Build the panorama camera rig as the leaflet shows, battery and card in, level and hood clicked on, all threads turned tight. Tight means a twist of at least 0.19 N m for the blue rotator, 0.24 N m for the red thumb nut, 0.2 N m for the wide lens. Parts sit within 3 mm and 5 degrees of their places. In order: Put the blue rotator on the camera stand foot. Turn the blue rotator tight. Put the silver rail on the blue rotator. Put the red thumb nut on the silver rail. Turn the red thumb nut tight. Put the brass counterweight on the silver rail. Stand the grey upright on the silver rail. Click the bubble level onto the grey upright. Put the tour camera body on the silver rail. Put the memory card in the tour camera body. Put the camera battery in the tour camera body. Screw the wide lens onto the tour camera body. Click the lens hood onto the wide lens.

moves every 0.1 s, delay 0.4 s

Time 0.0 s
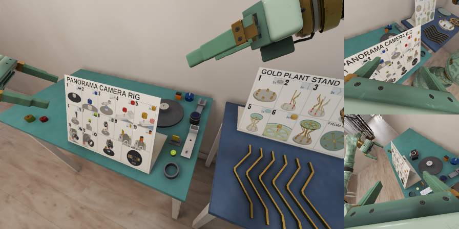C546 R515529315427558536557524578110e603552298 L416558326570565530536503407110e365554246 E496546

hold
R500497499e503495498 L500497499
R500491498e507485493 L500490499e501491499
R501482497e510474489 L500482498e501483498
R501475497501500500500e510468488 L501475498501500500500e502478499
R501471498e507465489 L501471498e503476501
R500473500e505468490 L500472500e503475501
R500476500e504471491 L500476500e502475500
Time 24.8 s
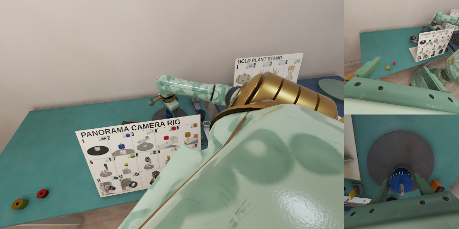C551 R496646369508600506434500575066e560587338 L364557233522565573595503469110e396551145 E446550

R499500499499441500500
R499500499498441500500
R499500499498442500500e504495501
R499500499499442500500
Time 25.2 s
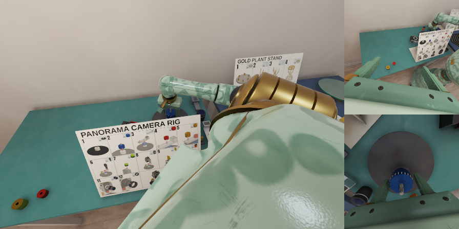C551 R496645369499600509400499503066e564586338 L364557233522565573595503469110e396551145 E446550

R500500499499441500500e501498501
R500500499500441499500
R500500499500442499500
R500499499500442499500e497500502
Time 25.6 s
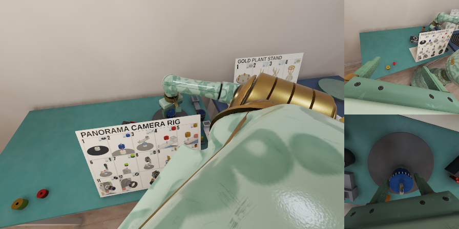C551 R495646369493600505432499427066e566584338 L364557233522565573595503469110e396551145 E446550

R501499499500441499500
R501500499500441499500
R501500500501442499500e495501501
R501500500501442499500
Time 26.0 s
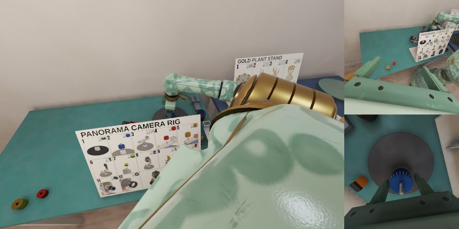C551 R495645368492600499509500400066e565583339 L364557233522565573595503469110e396551145 E446550

R501499499501441500500
R501499499501441500500e497503500
R501499500501442500500
R501500501501442500500
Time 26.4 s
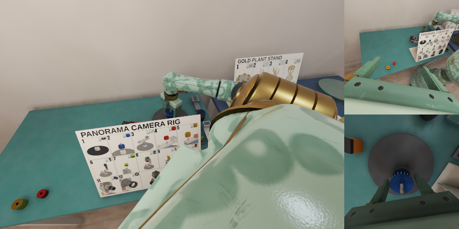C551 R495646368496600496581501441066e563583340 L364557233522565573595503469110e396551145 E446550

R501500501502442501500e499502499
R500500500501442501500
R500500499501441501500
R500499501501441502500e502501498
